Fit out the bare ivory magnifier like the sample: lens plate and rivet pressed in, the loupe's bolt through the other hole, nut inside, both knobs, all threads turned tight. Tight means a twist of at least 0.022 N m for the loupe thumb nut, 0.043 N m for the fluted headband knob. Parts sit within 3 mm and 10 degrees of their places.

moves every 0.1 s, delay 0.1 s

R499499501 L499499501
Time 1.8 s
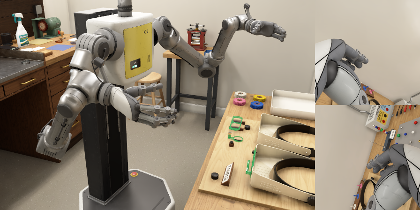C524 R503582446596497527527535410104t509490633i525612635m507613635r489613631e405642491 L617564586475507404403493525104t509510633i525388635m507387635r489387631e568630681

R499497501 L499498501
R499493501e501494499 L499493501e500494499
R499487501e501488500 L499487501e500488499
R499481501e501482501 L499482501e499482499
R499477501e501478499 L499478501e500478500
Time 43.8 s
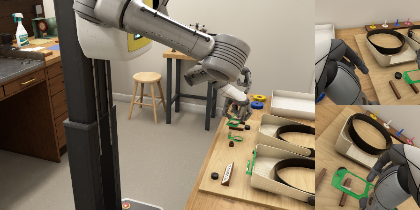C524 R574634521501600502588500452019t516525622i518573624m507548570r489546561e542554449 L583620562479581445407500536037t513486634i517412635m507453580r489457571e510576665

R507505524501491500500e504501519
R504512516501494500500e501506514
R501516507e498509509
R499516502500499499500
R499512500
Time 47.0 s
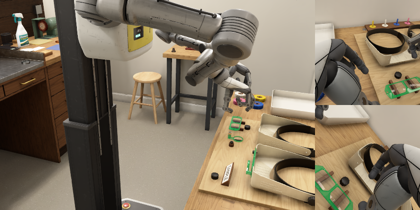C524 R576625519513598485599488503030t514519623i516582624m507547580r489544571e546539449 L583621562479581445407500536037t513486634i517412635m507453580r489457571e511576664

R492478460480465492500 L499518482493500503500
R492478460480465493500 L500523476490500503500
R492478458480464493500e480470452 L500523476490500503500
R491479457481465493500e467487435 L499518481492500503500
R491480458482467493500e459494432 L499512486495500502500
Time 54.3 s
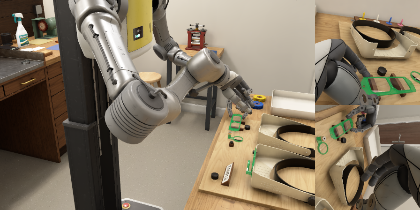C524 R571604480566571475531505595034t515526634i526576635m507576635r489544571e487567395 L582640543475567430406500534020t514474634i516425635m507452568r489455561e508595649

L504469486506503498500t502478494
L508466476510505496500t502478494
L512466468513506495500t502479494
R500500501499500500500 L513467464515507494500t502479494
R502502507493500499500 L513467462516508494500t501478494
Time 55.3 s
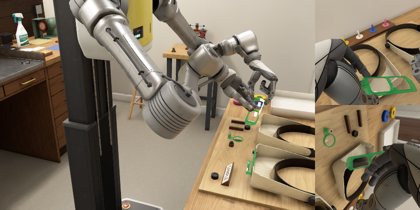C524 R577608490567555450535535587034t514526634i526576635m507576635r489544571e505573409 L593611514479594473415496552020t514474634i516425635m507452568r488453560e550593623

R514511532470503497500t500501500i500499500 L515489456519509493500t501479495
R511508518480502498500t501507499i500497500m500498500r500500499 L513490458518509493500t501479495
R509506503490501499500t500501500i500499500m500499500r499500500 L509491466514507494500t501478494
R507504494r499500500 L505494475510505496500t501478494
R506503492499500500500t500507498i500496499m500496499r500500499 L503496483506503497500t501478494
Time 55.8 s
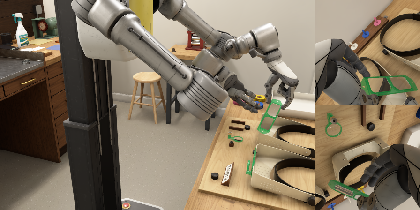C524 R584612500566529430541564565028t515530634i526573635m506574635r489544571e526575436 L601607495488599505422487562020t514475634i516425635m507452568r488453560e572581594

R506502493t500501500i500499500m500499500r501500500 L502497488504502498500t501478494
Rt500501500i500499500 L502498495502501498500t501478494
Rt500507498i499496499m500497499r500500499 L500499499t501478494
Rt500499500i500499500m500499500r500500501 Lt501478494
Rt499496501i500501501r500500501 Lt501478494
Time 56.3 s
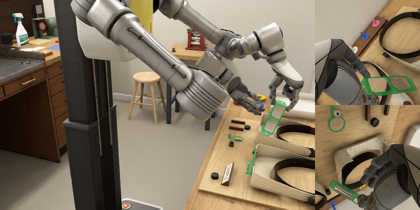C524 R586613497566529430541565565018t516536633i525569635m506571634r489544570e525574434 L603606491491599511424486563020t514475634i516425635m507452568r488453560e575578587

R500500499t499496502i501501501r500500501 Lt501478494
R506503494502500498500t500498500 Lt501478494
R512506488503500496500t500506499i500497499m500498500r500500499 Lt501478494
R513507486503501496500t500501500i500498500m500500501r500500499 Lt501478494
R511506488502500497500i500499500r499500500 Lt501478494
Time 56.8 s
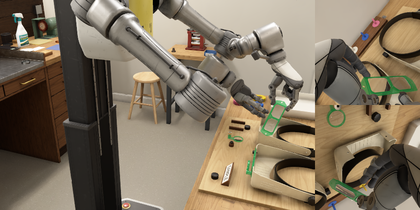C524 R590615494566528431543561566020t516534634i526569635m506571635r489544571e524574432 L603606491491599510423486563020t514475634i516425635m507452568r488453560e575578587

R509504490501500498500t500506499i499496499m500497499r500500499 Lt501478494
R506502493t500499500i499500500m500498500r500500501 Lt501478494
R503501496i500501500m500498500 Lt501478494
Rr500500501 Lt501478494
Lt501478494
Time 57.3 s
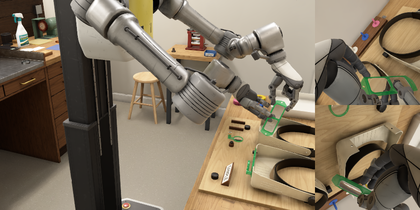C524 R594617490567528431545559567019t516533634i525568635m506569635r489543572e522574429 L602606491491599510423486563020t514475634i516425635m507452568r488453560e575578587

Rt500501500i500499500m500498500 Lt501478494
Rt501504500i500496500m500495500 Lt501478494
Lt501478494
Rt501504500i500496500m500495500 Lt500478494
Rt500503500i500496500m500495500 Lt500478494
Rt500503500i500496500m500495500 Lt500478494
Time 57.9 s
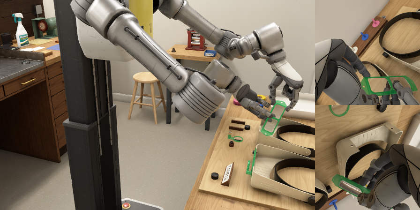C524 R594617490567528431544559567010t516537634i526564635m506562635r489544572e522574429 L602606491491599510423486563020t514475634i516425635m507452568r488453560e575578587

Rt500503500i500496500m500495500 Lt500478494
Rt500503500i500496500m500495499 Lt500478494
Rt500499500i500496500m500500499 Lt500479494
Ri500495500 Lt500479494
Rt501507498i499498499m500496498r500500499 Lt500479494
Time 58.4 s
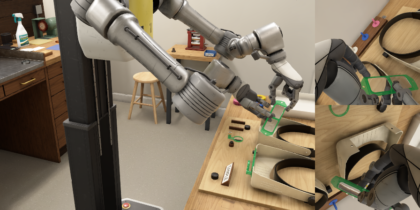C524 R594617490567528431544559567004t516538634i526558636m507559635r489544572e522574429 L602606491491599510423486563020t514475634i516425635m507452568r488453560e575578587

Rt502516495i498496497m500492497r500500497 Lt500479495
Rt502522492i498494496m499490496r500500497 Lt500479495
Rt502519493i498492497r500500497 Lt500479495
Rt502518493m499490495r500500497 Lt500478494
Rt501518494r500500497 L499499500t500478494
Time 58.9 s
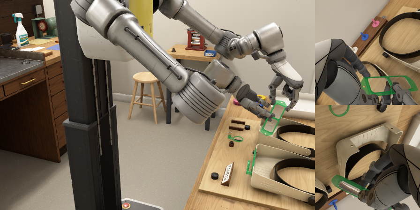C524 R594617490567528431544560567001t517541634i525558635m506558635r489544568e522574429 L602606491491599510424486563020t514475634i516425635m507452568r488453560e575578587

Rt501518493r500500497 Lt500478494
Rt501518493m499490495r500501497 Lt500479494
Rt501518493r500501497 Lt500479494
Rt501518493r500501497 Lt500484496i502516496
Rt501518494 Lt500495499i501506499
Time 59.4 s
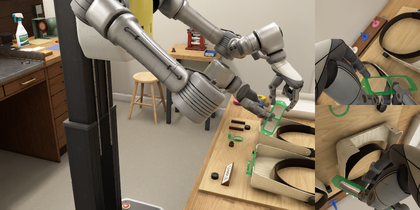C524 R594617490567528431544560567001t517541634i525558635m506558635r489545563e522574429 L603606491491599510424486563020t514475634i516425635m507452568r488453560e575578587

Rt501518494m500489495r500501498 Lt500501500i500499500
Rt501518494
Rt501518493r500502499 Li500499500
Rt501518493 Lt500501500
Rt500518493 Lt500503500i500498500
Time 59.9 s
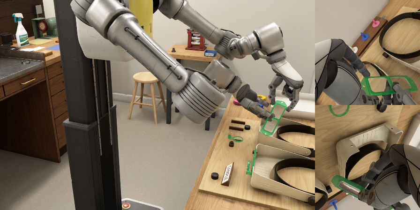C524 R594617490567528431544560567001t517541634i525558635m507557635r489547560e522574429 L603606491491599510423486563023t514476634i517422635m507452568r488453560e575578587

Rt500518493 Lt499507500i500493500m500501503r500501503
Rt500518493 Li500493500m500501507r500501506
Rt500518493 Li500496500m500502508
Rt500518493 Lt500501500m500500507r501501505
Rt500518493 Lm500500505r501502504
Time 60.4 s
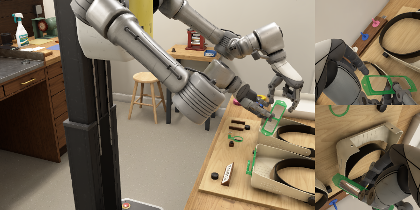C524 R594617490567528431544559567000t517541634i525558635m507557635r489547560e522574429 L603606491491599510423486563032t513483634i516415635m507454576r489454566e575578587

Rt500518493 L499497500r500502504
Rt500518493 L500489499r500501503
Rt500518493 L501478499
Rt500518493m499490494 L500469502498499500500
R498499501501501500500t500518493 L498467509495497500500
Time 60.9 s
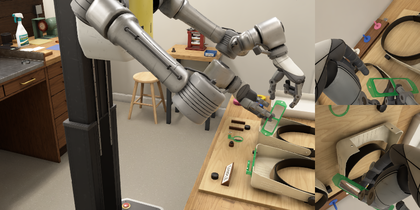C524 R594617490567528431544559567000t517541634i525558635m507557635r489547560e522574429 L603601491491599510423486563032t513483634i516415635m507453580r489457571e576576586

R497497504505504500500t500518493 L492478529489493499500
R495496508510509499500t500518493i499492497 L487494551482489497500e473524564
R493494513516516499500t500518493 L482505565477486497500
R491492518521521498500t500518493e494520519 L480509569476485497500
R490490518526524498500t500518494i499493497 L479512569476485497500
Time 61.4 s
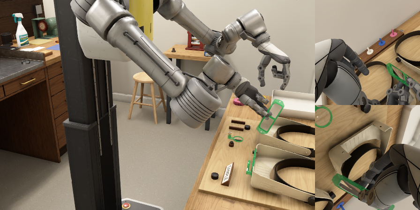C524 R591616494555540427556547568000t517541634i525558635m507557635r489547560e521578432 L598594511495598480413506550032t513483634i516415635m507453580r489457571e567583608

R489490517528526498500t500518494 L479513566476485497500
R488491516529528498500t500518493 L481517562475485499500
R488491516529529497500t500518493 L485522556475485501500
R492494515529528497500t500517493 L494535541476487506500
R496499513529528498500t499517493e484522528 L503545525478489510500
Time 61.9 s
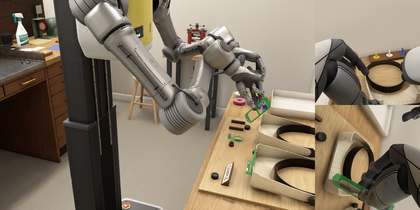C524 R585612503523575438587513548000t517541634i526558635m507557635r489547560e515592446 L591602541506580441404522519032t513483634i516415635m507453580r489457571e520596643

R503506509529528498500t499517493 L508543512482492511500
R507511506529528498500t500517493 L507533506487494509500
R508513506529528497500t500518493 L504521503492496506500
R507513506529528497500t500518493 L501514502495497504500
R505514506529527497500t500517494e479515519 L499506501
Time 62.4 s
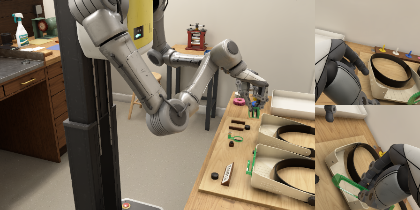C524 R587618510503598480600497500000t517541634i526558635m507557635r489547560e505603461 L594619546502563423400509505032t513483634i516415635m507453580r489457571e501601643

R505515505527526497500t500517494e488508502
R505517503521520497500t500517493e495502490 L499499499
R505518501513513498500t500518493e499499486
R504517500507506499500t500518494m499489495e502496486
R503515499t500517494e502497489
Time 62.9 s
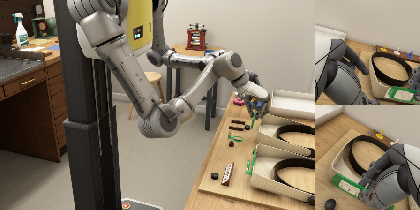C524 R590627513506599515593500464000t517541634i526558635m507557635r489547560e498607462 L594620546502563422400508503032t513483634i516415635m507453580r489457571e500601642

R501512499t500518493m498489494
R500510498t500518494
R500505499t500518494
R499501499t500518493
Rt500518493
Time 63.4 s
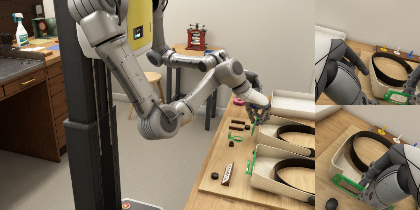C524 R591633513506598516593500464000t517540634i526558635m506556635r489547560e498607459 L594620546502563422400508503032t513483634i516415635m507453580r489457571e500601642

Rt500518493
Rt500518493
R501501499499499499500t500518493
R503502498498497498500t500518493
R504502498497497498500t500518493
R504501498498498498500t500518493
R503500499t500518493
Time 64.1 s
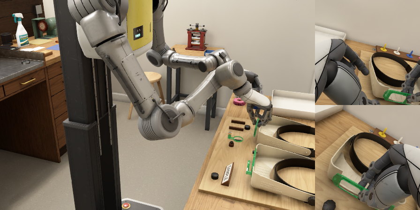C524 R593634513508599513594497467000t517540634i526558635m506556635r489547560e499606458 L594620546502563422400508503032t513483634i516415635m507453580r489457571e500601642

R502500498t500518493
R501499498t499517493
R501499498t499517493
Rt499518493
R500499500500499500500t499518494
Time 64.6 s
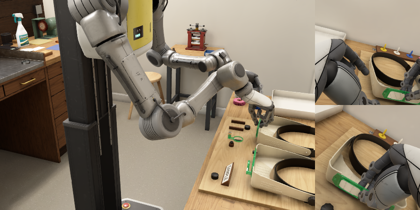C524 R595634512509599513594496467000t517540634i526558635m506556635r489547560e499606458 L594620546502563422400508503032t513483634i516415635m507453580r489457571e500601642

R500498499t499518494
Rt499518494
R500499499t499518493
R501499499t499518493
Rt499518493
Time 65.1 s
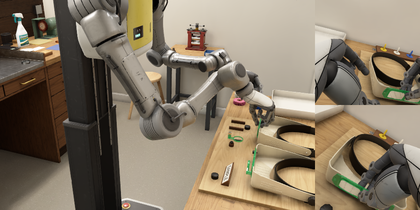C524 R595634512508599513595496468000t517540634i526558635m506556635r489547560e500605458 L594620546502563422400508503032t513483634i516415635m507453580r489457571e500601642

Rt499518493
Rt499518493
Rt499518493
Rt499518493
Rt499518493
Rt499513495i499495498m499492496
Rt500505499i500498500m500497499
Rt500499500i500501500m500501500
hold
Ri500501500
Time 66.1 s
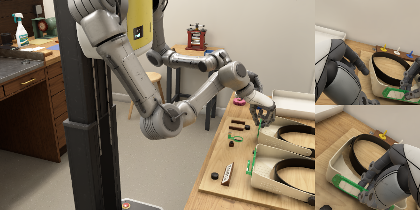C524 R595634512508599513595496468004t517538634i526559635m506558635r489547560e500605458 L594620546502563422400508503032t513483634i516415635m507453580r489457571e500601642

Rt500500499i500501500m500501500
Rt500498500i500503500m500503500
Rt499493500i500508500m500510500r500498503
Rt498490500i500511500m500512500r500497507
Rt498489500i500512500m500513500r500497507
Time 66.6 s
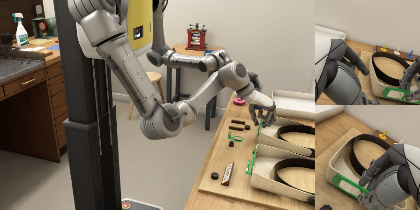C524 R595634512508599513595496468015t516534634i526565635m506565635r489546562e500605458 L594620546502563422400508503032t513483634i516415635m507453580r489457571e500601642

Rt498490500i500511500m500511500r500499506
Rt498490500i500511500m500511500r500500504
Rt498489500i500511500m501511500r500500503
Rt498489500i500511500m501511500
Rt498489500i500511500m500511500
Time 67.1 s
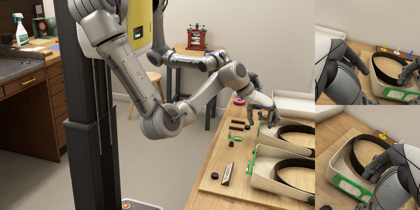C524 R595634512508599513595496468051t513517634i526583635m507584635r489544571e500605458 L594620546502563422400508503032t513483634i516415635m507453580r489457571e500601642

Rt498489500i500511500m500510500
Rt499491500i500509500m500509500
Rt499495500
Rt500499500
hold
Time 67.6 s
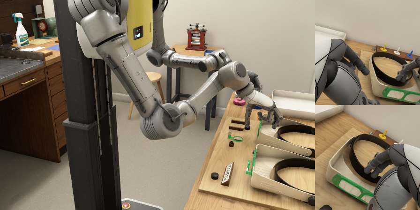C524 R595634512508599513595496468078t511503634i526598635m507598635r489544571e500605458 L594620546502563422400508503032t513483634i516415635m507453580r489457571e500601642

hold
R500499499499501500500
R501499499
R502499500499500501500
R502499499498500501500
R502499498498501501500
R501499498
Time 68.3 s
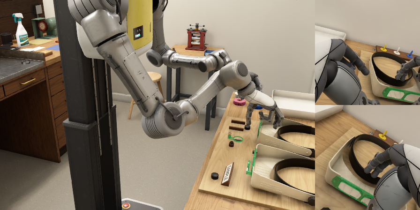C524 R597634512507599511594497467078t511504634i526598635m507598635r489544571e502605459 L594620546502563422400508503032t513483634i516415635m507453580r489457571e500601642

R501499499499501501500
R502499499
R502499499499500501500
R502499499498500501500
R502499499
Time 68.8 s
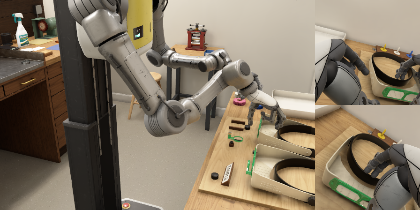C524 R598634511506599509594498466078t511504634i526598635m507598635r489544571e504604460 L594620546502563422400508503032t513483634i516415635m507453580r489457571e500601642

R502499499499501501500
R501499499499501501500
R501499499
R502499499498500500500
R502498499498500501500
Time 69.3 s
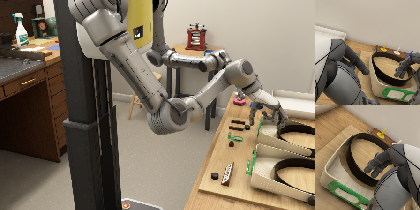C524 R599634511504600507594499465078t511504634i526598635m507598635r489544571e506602461 L594620546502563422400508503032t513483634i516415635m507453580r489457571e500601642

R502498499
R502499499499501501500
R502500499
R502499499499501501500
R502499499498501501500
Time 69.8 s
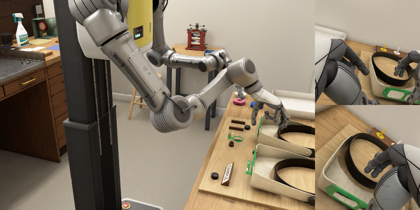C524 R601634510502600504593499464078t511504634i526598635m507598635r489544571e508601462 L594620546502563422400508503032t513483634i516415635m507453580r489457571e500601642

R502499499
R502499499499500500500
R501498499499500500500
R501498499498500501500
R502500499
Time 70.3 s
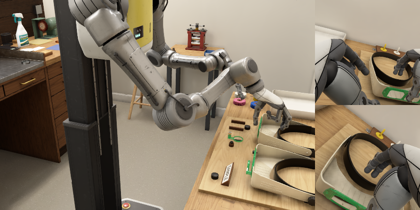C524 R603634510501600502593500464078t511504634i526598635m507598635r489544571e510600463 L594620546502563422400508503032t513483634i516415635m507453580r489457571e500601642

R501505499e504497500
R499509499500501500500e501499499
R498511499
R498511499
R499507499
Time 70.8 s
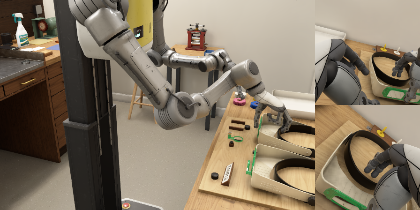C524 R603637510500600500593500463078t511504634i526598635m507598635r489544571e511599464 L594620546502563422400508503032t513483634i516415635m507453580r489457571e500601642

hold
hold
Rt500501500i500498500m500498500
Rt501504500i500494500m500495500
Rm500495500
Rt501504500i500494500m500495500
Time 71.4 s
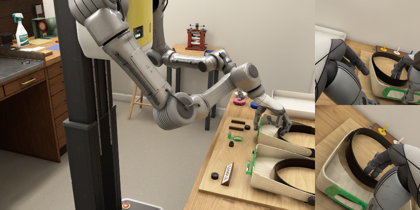C524 R603639510500600500593500463074t511505634i526595635m507596635r489544571e510600464 L594620546502563422400508503032t513483634i516415635m507453580r489457571e499601642

Rt500499500i499500500m500495500
Rt500501500i499499500m499500500
Rt501517499i499492500m500494499r500500499
Rt503541494i499480499m500483497r500500497
Rt506560482i498469495m499472492r500500497
Rt507564477i497465493m499469490r500500497
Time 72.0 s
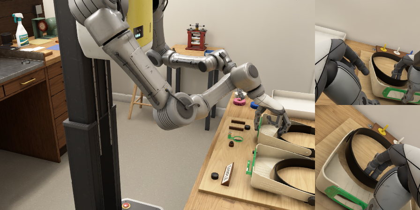C524 R603639510500600500593500463068t512508634i526593635m507591635r489544570e510600464 L594620546502563422400508503032t513483634i516415635m507453580r489457571e499601642

Rt508564475i497462491m499466489r500500497
Rt508564475r500500497
Rt508564475m498466489r500501497
Rt508565474i497464492r500501497
Rt508565474i497464492m498467489r500501497
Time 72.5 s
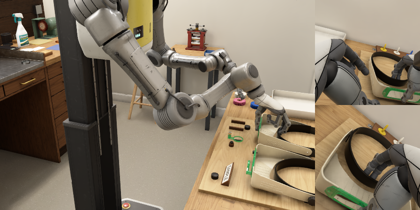C524 R603639510500600500593500463065t512509634i526591635m508590635r489544564e510600464 L594620546502563422400508503032t513483634i516415635m507453580r489457571e500601642

Rt508565474r500501497
Rt508565474r500501498
Rt508565474r500501499
Rt508565474r500501499
Rt508565474
Rt508565474
Rt508565474
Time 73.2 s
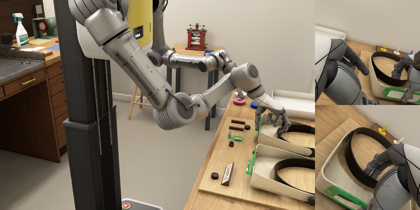C524 R603639510500600500593500463065t512509634i526591635m508590635r489546560e510600464 L594620546502563422400508503032t513483634i516415635m507453580r489457571e499601642

Rt508565474
Rt508565474
Rt508565474
Rt508565474
Rt508565474
Rt508565474
Rt508565474
Rt508565474
Rt508565474
Rt508565474
Rt508565474
Rt508565474
Rt508565474
Rt508565474
Rt508565474
Rt508565474
Rt508565474
Rt508565474
Rt508565474
Rt508565474
Rt508565474
Rt508565474
Rt508565474
Rt508565474
Rt508565474
Rt508565474
Rt508565474
Rt508565474
Rt508565474
Rt508565474
Rt508565474
Rt508565474
Rt508565474
Rt508565474
Rt508565474
Rt508565474
Rt508565474
Rt508565474
Rt508565474
Rt508565474
Rt508565474
Rt508565474
Rt508565474
Rt508565474
Rt504546489i499476497m498478495 Lt500498500i500502500
Rt500511500i500494500m500494500 Lt501495500i500506500
Rt500499500i499500500m501500500 Lt502492500i500509500
Ri499500500m500500499 Lt502490500i500510500
Rt500501500i500501500m500501500 Lt502490500i500511500
Rt500501500i500501500 Lt501491500i500511500
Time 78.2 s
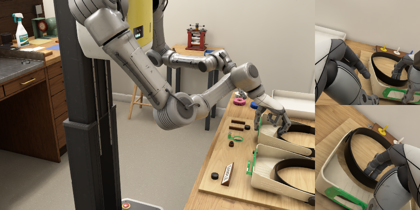C524 R603639510500600500593500463070t511506634i525593635m508592635r489546560e510600464 L594620546502563422400508503017t515474634i517426636m507453580r489457571e500601642

Rt500498500i500504500m500503500 Lt502491500i501511500
Rt499496499i500508500m499507500r500498504 Lt501491500i500505500
Rt500497499i500506500m499507500r500499505 Lt500501500i501503499
Rt500501500i500502500m499503500r500499507 Lt500495498i501509497m500500499r500500499
Rt500503501i500498500m500499500r500499506 Lt500499500i500501500m500500501r500500501
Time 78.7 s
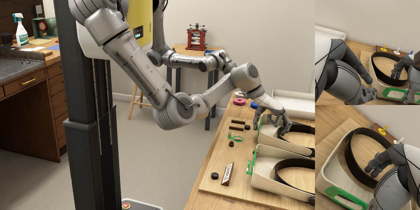C524 R603639510500600500593500463081t511503633i526600635m507599635r489545564e510600464 L594620546502563422400508503002t516464634i518438635m507453580r489457571e500601642

Rt500503501i500497500m500497500r500499505 Lt500498501r500500501
Rt500502500i500497500m500497500r500499503 Lt500499501
Rt500502500i500497500m500497500r500499502 Lt500495498i501506498m500500499r500500499
Lt500499500i500499500m500499500
Ri500498500r500500501 Li500498501
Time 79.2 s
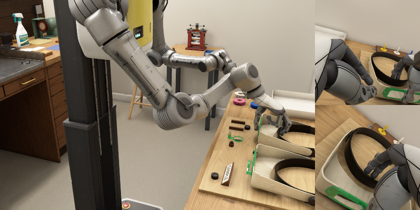C524 R603639510500600500593500463074t511506634i526596635m507595635r489543571e510600464 L594620546502563422400508503000t517459633i518442634m507453580r489457571e500601642

R499496499
R499487499t500502500
R498478499
R494472498
R491472496
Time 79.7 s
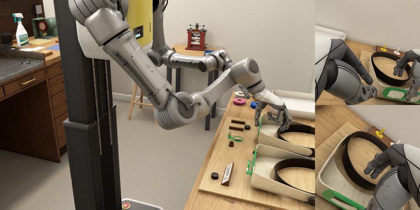C524 R603633509500600500593500463072t511507634i526595635m507595635r489543571e511599464 L594620546502563422400508503000t517461634i518438636m507453580r489457571e500601642

R490478495
R490485496
R492489497
R494491498t500499500e502498496
hold
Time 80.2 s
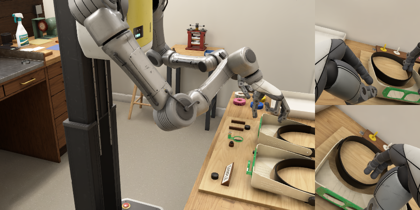C524 R599624508500600500593500463071t512508634i526595635m507595635r489543571e510599462 L594620546502563422400508503000t517461634i518438636m507453580r489457571e500601642

R498498499
hold
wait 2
Rt500498500i499504500m499492498
Rt499492501i496510501m498475487
Rt498486500i493514500m499457464
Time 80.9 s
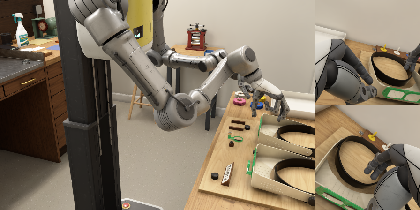C524 R599624507500600500593500463071t511506634i525597636m506589634r489543571e511599461 L594620546502563422400508503000t517461634i518438636m507453580r489457571e500601642

Rt498486498i493512498m500466456
Rt499492498i495506498m502483463
hold
Rm501498493
hold
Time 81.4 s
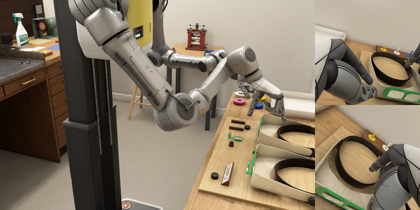C524 R599624507500600500593500463072t509490633i517609635m507548582r489543571e511599461 L594620546502563422400508503000t517461634i518438636m507453580r489457571e500601642

R496499498t501505501i500499500m500500499
R487498494503500499500t502509501i500495500
R478498489506500498500t502511501i500493500
R473498486507500497500t502510500i500495499e474513479
R472498485507499497500t502510498i500496498e475510474 L499499497501503499500
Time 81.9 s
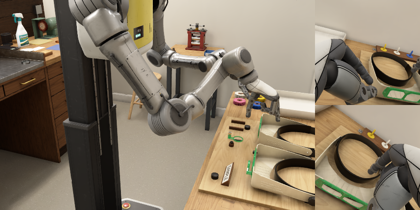C524 R593623505502600506593500463057t510501634i516601637m507547580r489543571e506602458 L594620546502562422400508504000t517461634i518438636m507453580r489457571e500601642

R473498486508499497500t502510495i500495499e474509476 L503499494505511496500
R474499487508500497500t502510492i499492496e471510480 L507498490510520493500
R474499487507500498500t503509490i500490493 L510498487514528490500
R473499487507500498500t502509493i500491490 L510498485517534488500
R473498486508500498500t502509497i501491492 L510497484518536487500
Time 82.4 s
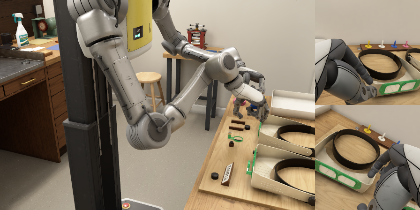C524 R580623499507598518593500464033t514518624i516587630m507547580r489543571e491607446 L596621541487574434408516536000t517461634i518438636m507453580r489457571e519589651

R472498485508499497500t501507499i500491495 L510497484518536487500
R472498485507499497500i501490499 L509497484518535487500
R472499486507500497500i500495500 L509497485519535487500e570438469
R474500488508500498500t500502500i500495500 L508497485519536487500e558454461
R475502489507500498500t501504500i501496500 L507497483519537487500
